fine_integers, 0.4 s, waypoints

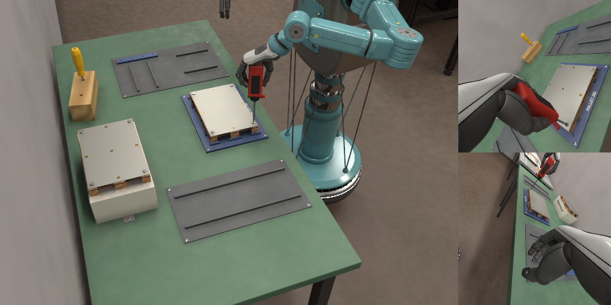R 390 -199 124, 0 0 -100, 52 85 0, 26, tips 15 26 124, 24 67 126, 6 67 125. L 496 349 192, 1 2 -100, -90 43 0, 35, tips 16 -21 124, 23 -72 125, 6 -71 125. Base. Camera 953 1384 1016, -24 -67 -70, -94 34 0
39029,-19906,12364,8561,30216,-28,2634,1532,2614,12433,2379,6749,12558,620,6747,12504,49568,34925,19241,-16660,26418,160,3548,1635,-2080,12408,2348,-7170,12533,633,-7085,12497,0,0,0

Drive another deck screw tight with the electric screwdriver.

39069,-19879,12359,8563,30220,-35,2683,1498,2557,12431,2377,6756,12556,617,6754,12501,49556,34929,18733,-16678,26472,246,2038,1903,-5752,11031,2164,-5331,12030,575,-5385,11889,7,2,0
